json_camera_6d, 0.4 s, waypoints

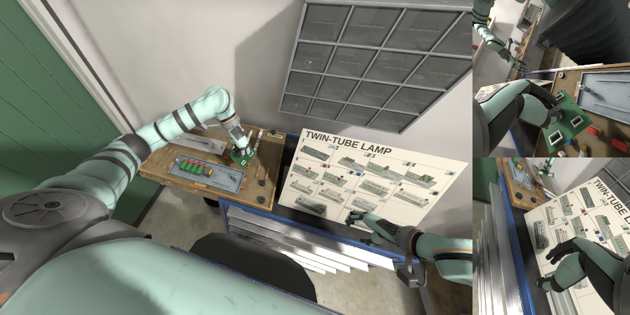R 356 217 463, 0 61 79, -29 -76 59, 37, tips 13 15 104, 20 64 106, 5 64 105. L 17 -20 590, 9 47 88, -66 -64 40, 7, tips 13 -30 104, 20 -50 105, 6 -49 105. Base. Head 18 52. Camera 1560, 0 -61 -79
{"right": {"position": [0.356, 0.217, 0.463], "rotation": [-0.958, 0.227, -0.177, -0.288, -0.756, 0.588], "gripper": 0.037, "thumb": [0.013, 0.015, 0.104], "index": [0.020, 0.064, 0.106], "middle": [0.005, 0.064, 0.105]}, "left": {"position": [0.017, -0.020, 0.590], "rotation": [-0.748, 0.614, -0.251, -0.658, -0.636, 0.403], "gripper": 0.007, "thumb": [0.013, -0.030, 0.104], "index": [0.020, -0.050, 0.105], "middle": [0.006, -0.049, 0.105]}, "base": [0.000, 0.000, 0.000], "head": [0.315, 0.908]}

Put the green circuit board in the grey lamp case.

{"right": {"position": [0.356, 0.217, 0.463], "rotation": [-0.958, 0.227, -0.176, -0.287, -0.756, 0.588], "gripper": 0.037, "thumb": [0.013, 0.015, 0.105], "index": [0.020, 0.064, 0.106], "middle": [0.005, 0.064, 0.105]}, "left": {"position": [-0.012, -0.004, 0.578], "rotation": [-0.976, 0.157, -0.150, -0.206, -0.886, 0.415], "gripper": 0.000, "thumb": [0.015, -0.045, 0.099], "index": [0.019, -0.043, 0.103], "middle": [0.004, -0.042, 0.101]}, "base": [0.000, 0.000, 0.000], "head": [0.314, 0.908]}
